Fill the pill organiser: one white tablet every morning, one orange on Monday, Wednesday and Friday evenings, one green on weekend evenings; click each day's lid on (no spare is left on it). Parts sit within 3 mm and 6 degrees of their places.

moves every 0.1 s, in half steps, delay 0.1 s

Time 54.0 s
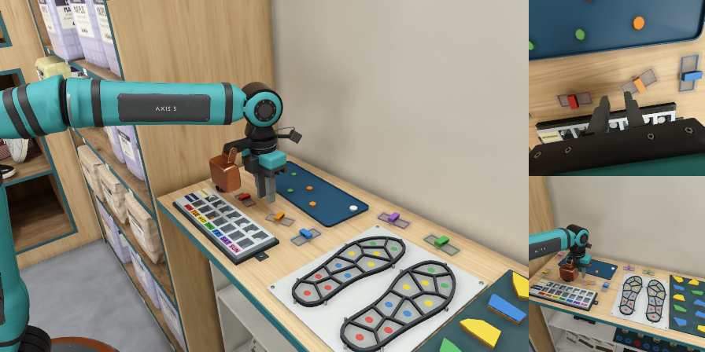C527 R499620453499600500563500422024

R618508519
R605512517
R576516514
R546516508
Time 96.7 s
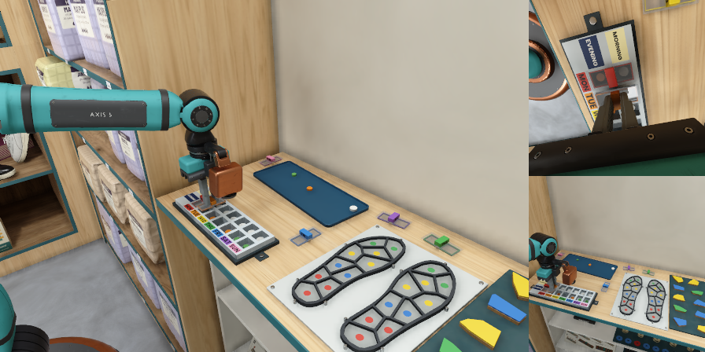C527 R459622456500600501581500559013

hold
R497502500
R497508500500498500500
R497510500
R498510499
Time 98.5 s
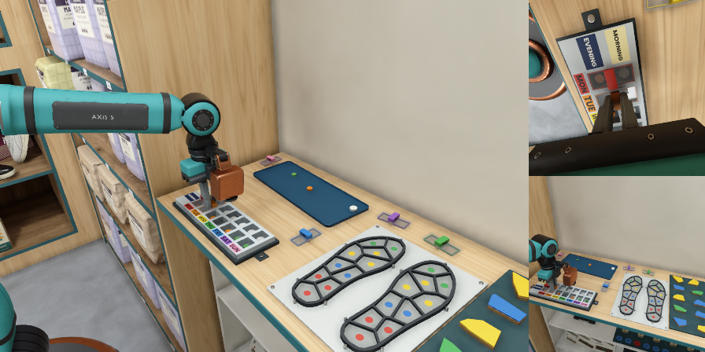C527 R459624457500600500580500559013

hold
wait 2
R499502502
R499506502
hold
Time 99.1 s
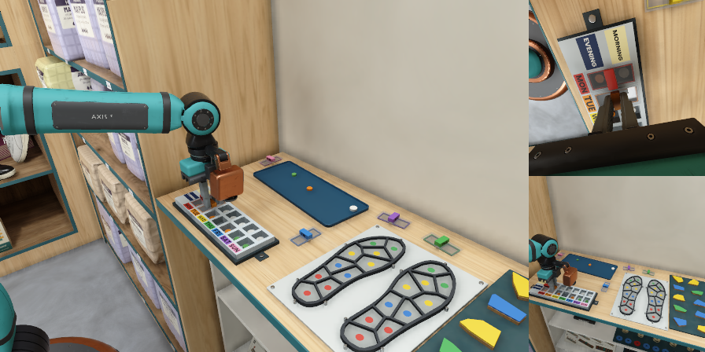C527 R459624456500600500580500559013

hold
R498500499
R498500499500500500513
hold
hold
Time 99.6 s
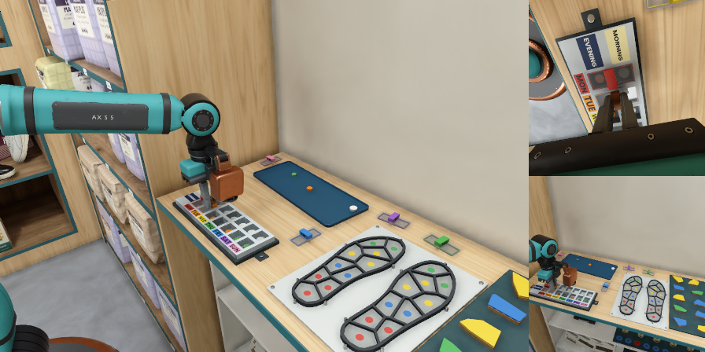C527 R459625457500600500580500559022

hold
R497496500
R497484505502500501500
R499470516503500502500
R501466544511500508500
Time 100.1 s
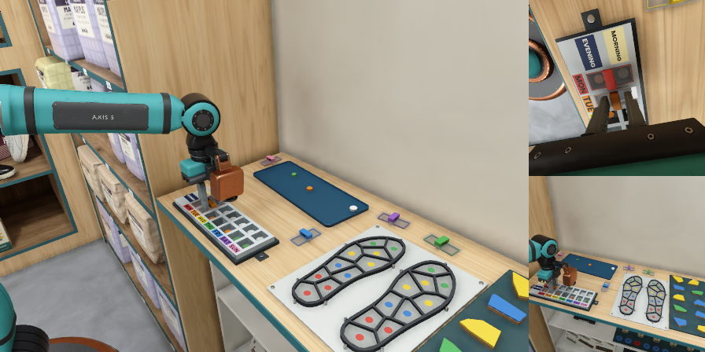C527 R459623457500600501580500559026

R505474577520500514500
R509488599525502520500
R512496608528502522500
R509500609530504521500
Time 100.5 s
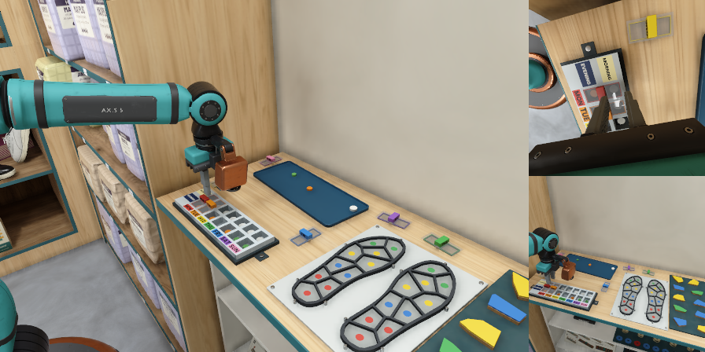C527 R460620470491599512581500559026

R505502611530504521500
R497504605527504517500
R492510595523502516500
R491516569518502510500
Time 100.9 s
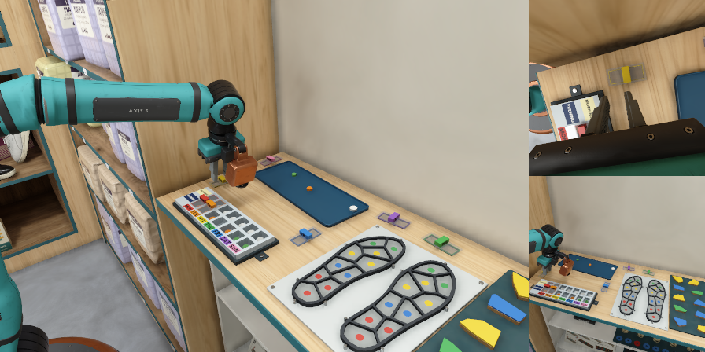C527 R461621490480594528582500557026

R492516543
R493512520
R495504507
hold
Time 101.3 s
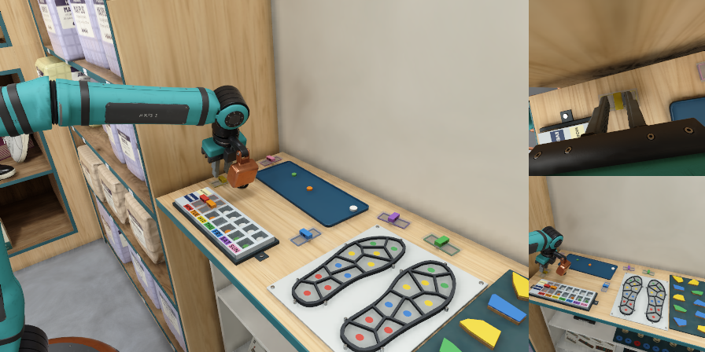C527 R460623497477591533582500557026

hold
hold
R498506499500502500500
R500514497500506500500
R500518497
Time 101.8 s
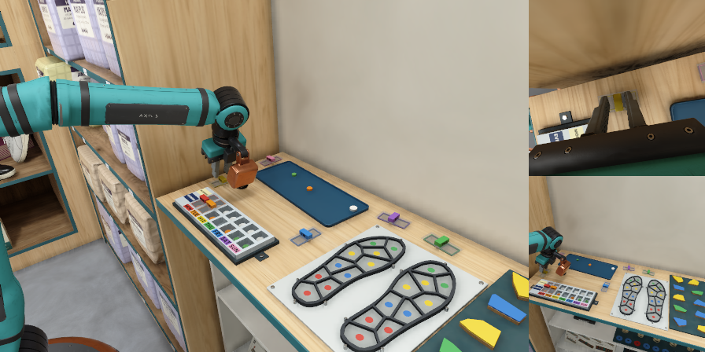C527 R460624497477591534583500556026

R498516499
R498510499
hold
hold
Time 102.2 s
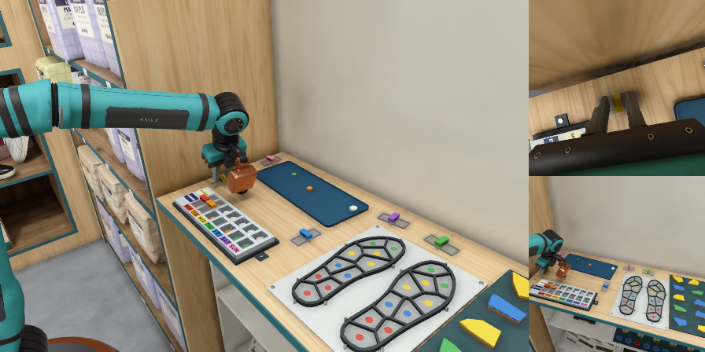C527 R460627497478591534584500554026

hold
R500498500500500500474
hold
hold
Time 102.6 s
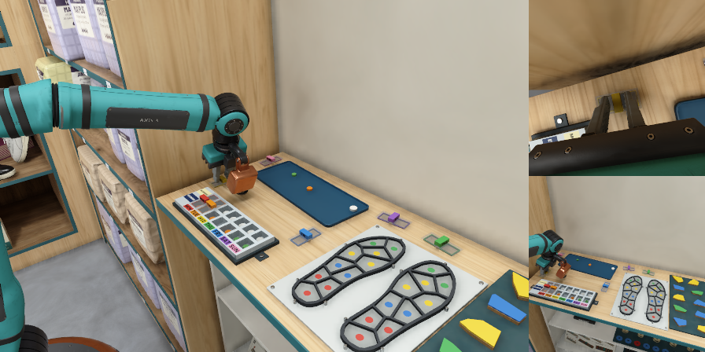C527 R461627497478591534584500554013

hold
R498490496
R500476493
R504458473
R511446442
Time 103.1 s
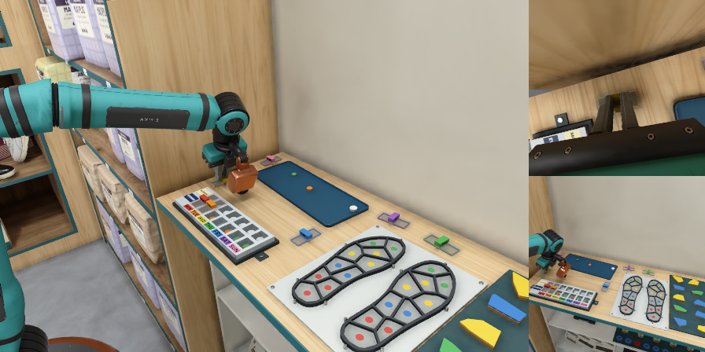C527 R461625497478591534584500554013

R516450411500498500500
R515462388500496500500
R510478380500494500500
R504490376500494500500
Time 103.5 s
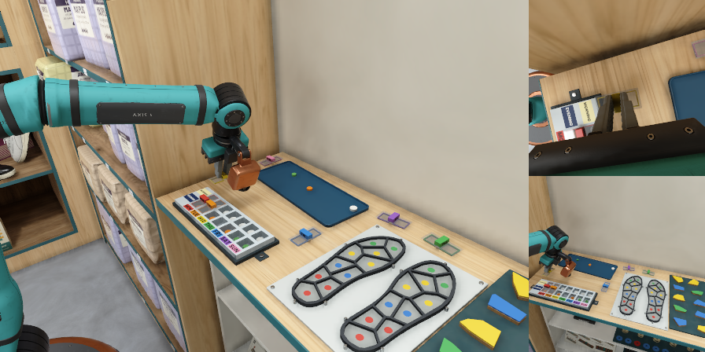C527 R464617481478591534583500556013

R498496377497494500500
R495498382497494500500
R494504396
R498514418500496500500
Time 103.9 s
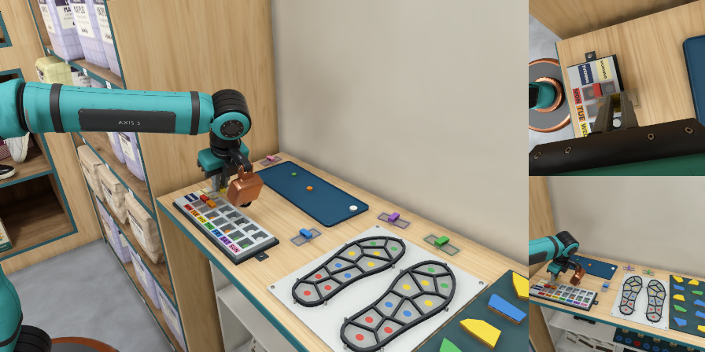C527 R464617460476591533581500558013

R499522446
R499524473
R499518492
hold
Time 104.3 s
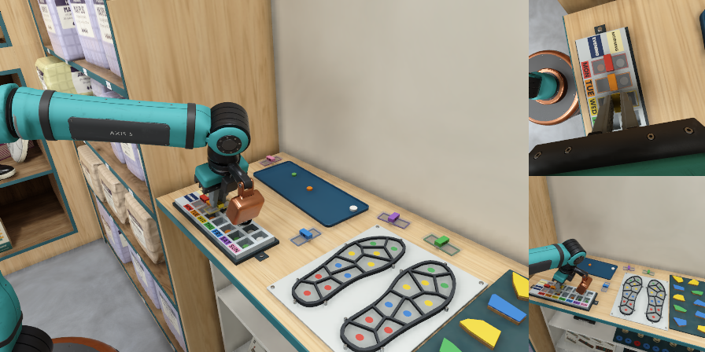C527 R464620450476591533580500559013

hold
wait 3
R496498499
R493498500
R494502498
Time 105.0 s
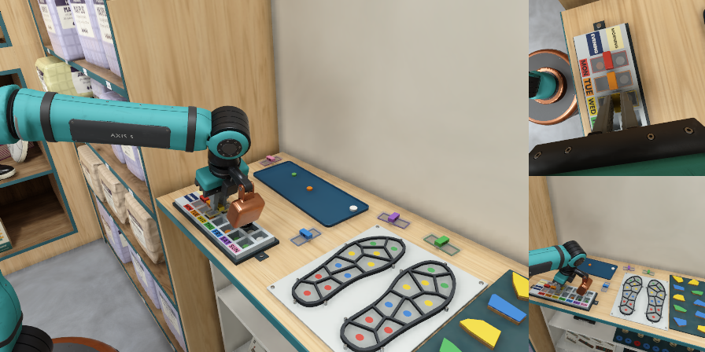C527 R464621450476591533580500559013

R496506499
R497508500
R499508502
R497512500
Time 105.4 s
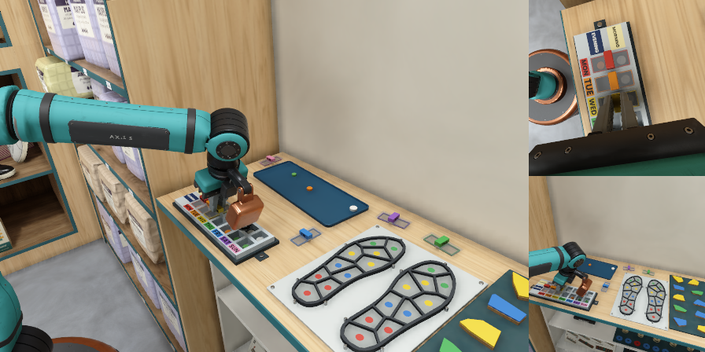C527 R463623450476591533580500559013

R496516502
R495520504
R495526504
R495526504
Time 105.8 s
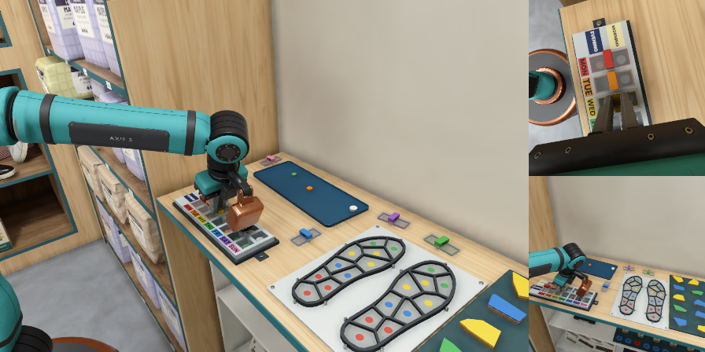C527 R463624450476591533580499559013

R495524504
R496514502
R497504500
R497496500
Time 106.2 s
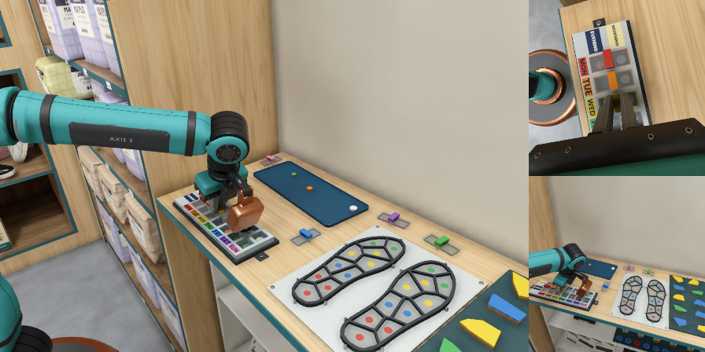C527 R463624450476591534580500559013

R497492500
hold
R497492500
hold
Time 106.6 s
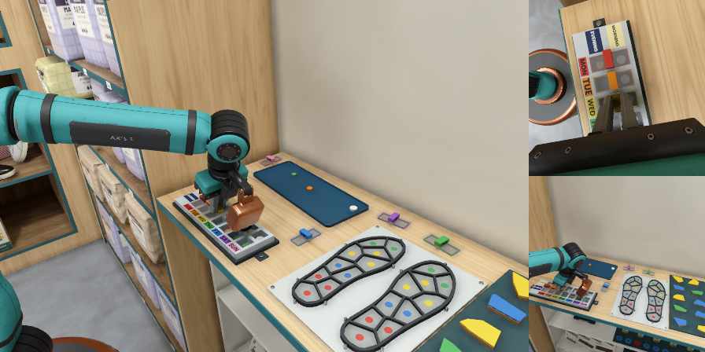C527 R463623450476591533580500559013

hold
hold
R498500499
R498504499
hold
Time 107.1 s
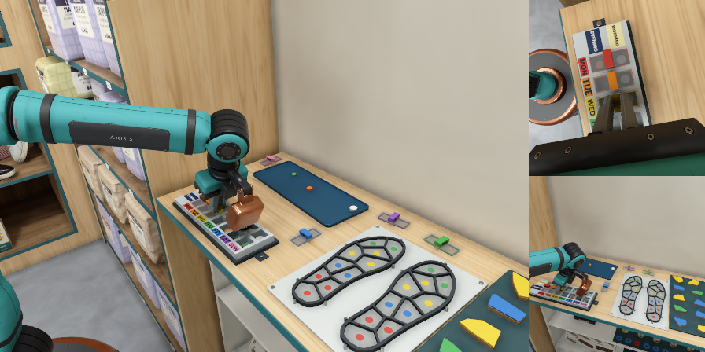C527 R463623450476591533580500559013

hold
hold
R499498502498500499513
hold
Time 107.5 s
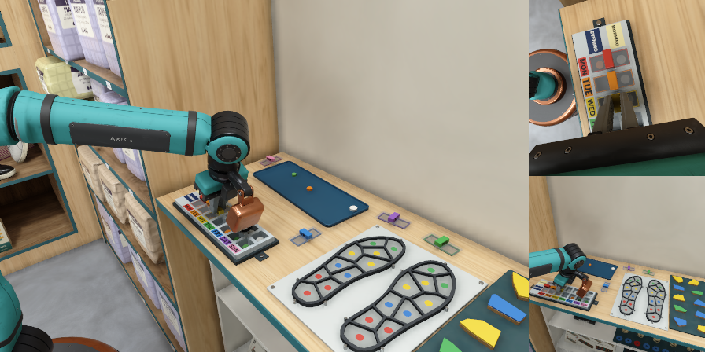C527 R463624450476591533580500559023

hold
hold
R498496499
R505484496500502500500
R517470493500506500500
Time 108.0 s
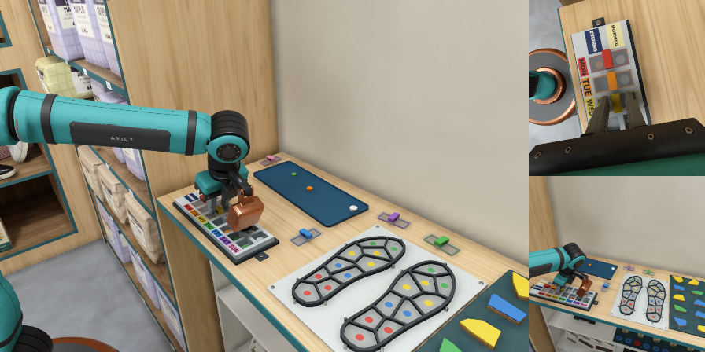C527 R464623450476591533580500559026

R550460484500522500500
R580462476498540499500
R608472468498552499500
R616482464498556499500
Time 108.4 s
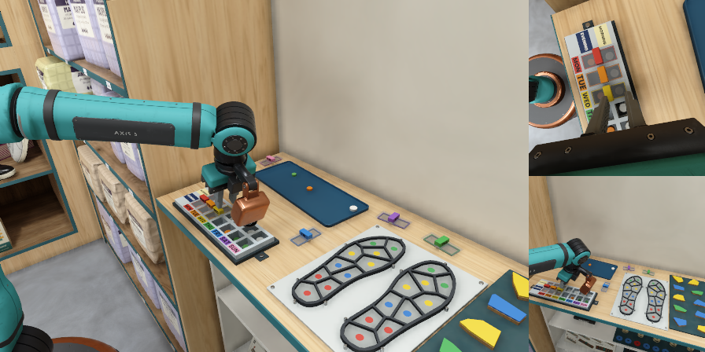C527 R474617447482592536589500546026

R618490463498554499500
R618492463496552499500
R620496464496552499500
R620498464497550498500
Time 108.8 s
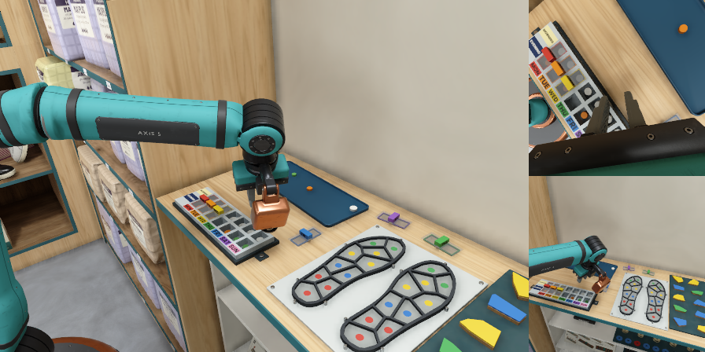C527 R495616440494592538599501514026

R620500464498550499500
R618502463498548499500
R620504464497550500500
R620504464496548499500
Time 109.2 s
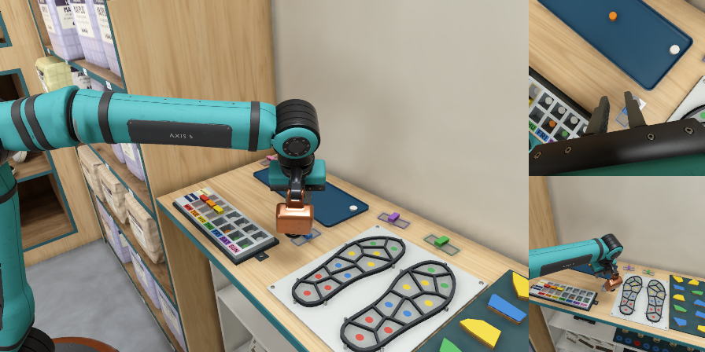C527 R517616434505593537599501483026

R620502464497550498500
R618504463498548499500
R618504463498550499500
R620506464497550500500
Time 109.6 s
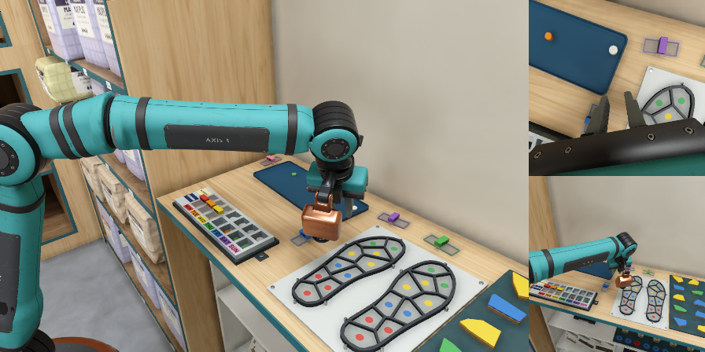C527 R539617427516593532589501454026

R620506464497550500500
R619508466497550500500
R617508465498552499500
R617510465497554500500
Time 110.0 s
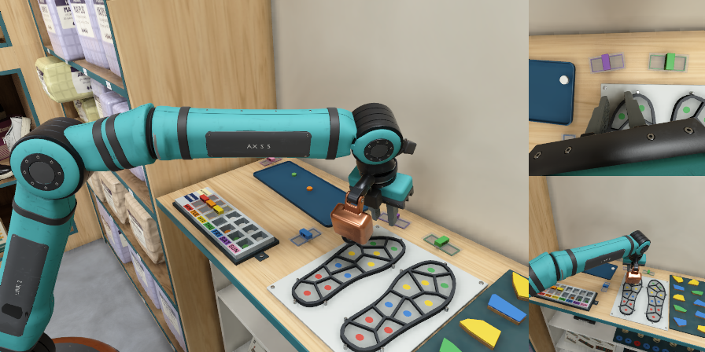C527 R561619420523594524571501429026

R609512466497554500500
R597516470499550502500
R568516479500534500500
R541514487500518497500
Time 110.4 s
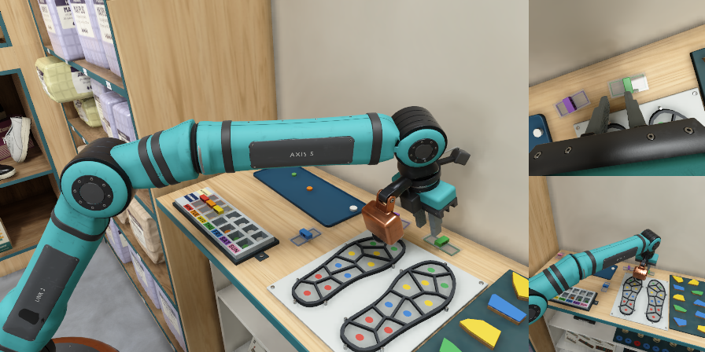C527 R581622415528595515544500410026

R516508494500506497500
hold
hold
R499496502
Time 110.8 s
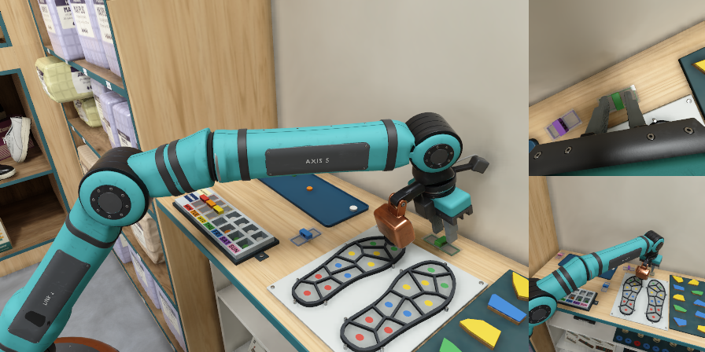C527 R585624413530595513540500408026

hold
R497498500
R497504500
R496512499
R497516500
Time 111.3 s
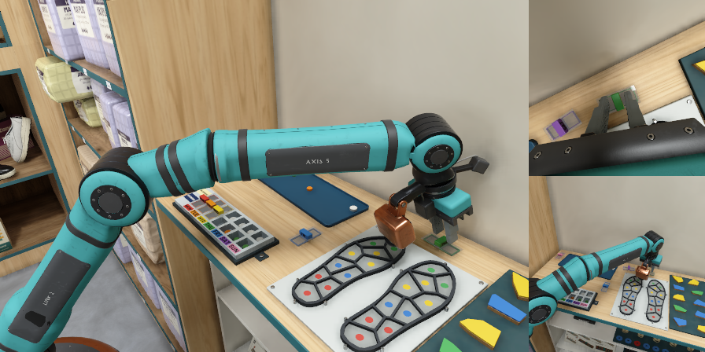C527 R585625413530594513540500408026

R497514500
R497506500
R497502500500500500474
hold
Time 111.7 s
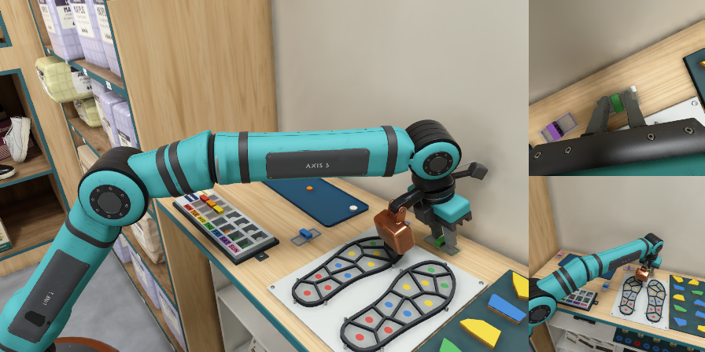C527 R585627413530594513540500408026

hold
hold
R496494502
R491482503
R477466506500494500500
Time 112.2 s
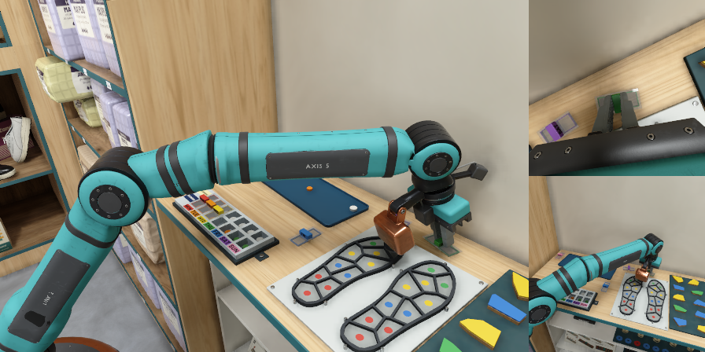C527 R585627413530595513540500408013

R446452511500478500500
R416448519500458500500
R390456525500446500500
R379466530500442500500
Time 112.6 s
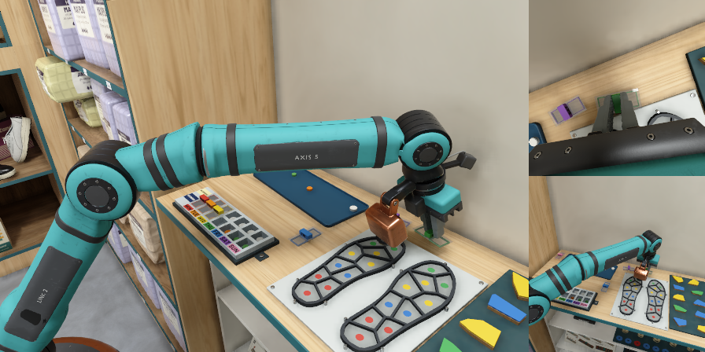C527 R575620416528594518554500416013

R375478532500444500500
R375484532500444500500
R373488531499446502500
R373490531499446502500
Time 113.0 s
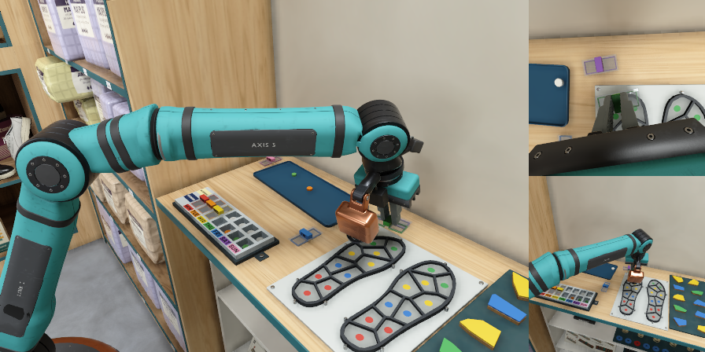C527 R553617421520594526580499440013

R374492534499448502500
R374492534500448500500
R374494534500448500500
R372496533500446503500
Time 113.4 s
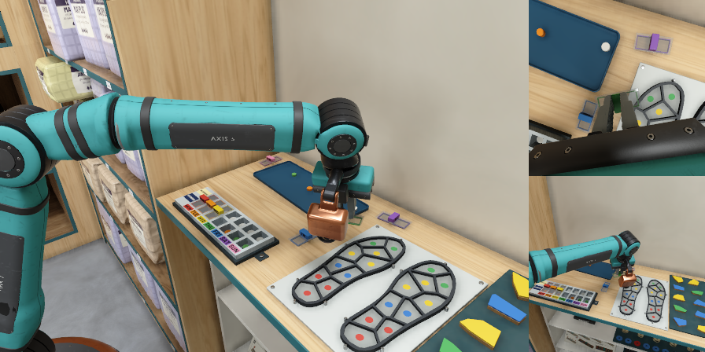C527 R531616427511595531595499469013

R373496531500446503500
R373498531499446502500
R375496532500448500500
R374498534500448500500
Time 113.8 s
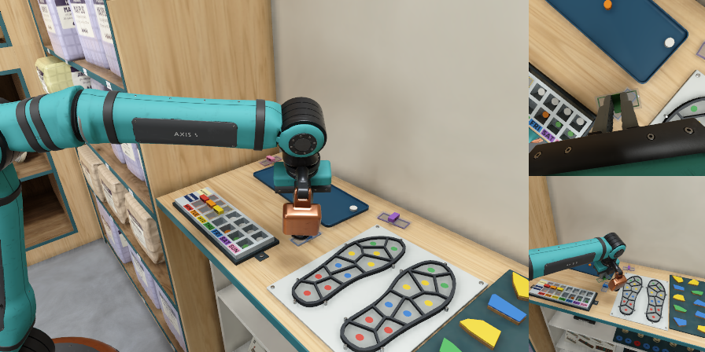C527 R508616433500595533600500502013

R375498532500446500500
R375500532499444502500
R378502532499444502500
R385506529499446502500
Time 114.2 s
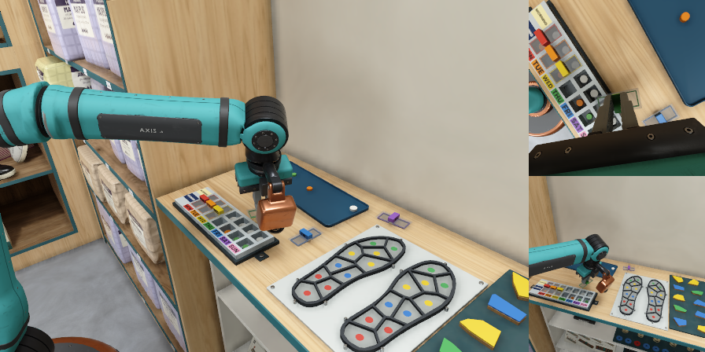C527 R486616439489595530594500535013

R402512525500456500500
R424516518500468500500
R456522511502482501500
R481522503
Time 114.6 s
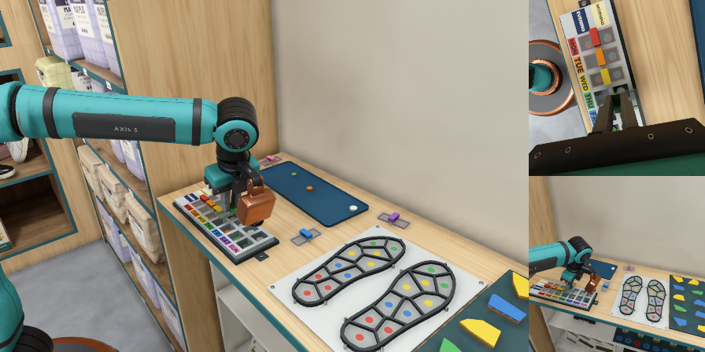C527 R470619443482595526582500558013

hold
R498506499
hold
hold
